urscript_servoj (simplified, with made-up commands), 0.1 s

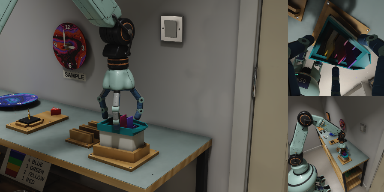R joints 14 21 107 2 44 85, 443 -115 117, -1 -1 -100, -17 -99 1, 93, tips 0 -54 146, 48 27 146, -47 26 147. Torso joints 276. Base. Camera -447 -603 472, 87 40 -27, 42 -91 -1
servoj([0.2416, 0.3749, 1.8662, 0.0283, 0.7723, 1.4815])
rq_move(89)
set_thumb([0.000, -0.054, 0.146])
set_index([0.048, 0.027, 0.146])
set_middle([-0.047, 0.026, 0.147])
set_torso([0.276])
set_base([0.000, 0.000, 0.0000])

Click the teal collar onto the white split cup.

servoj([0.2463, 0.3140, 1.8360, 0.0267, 0.8637, 1.4798])
rq_move(25)
set_thumb([0.000, -0.071, 0.147])
set_index([0.062, 0.036, 0.146])
set_middle([-0.062, 0.035, 0.147])
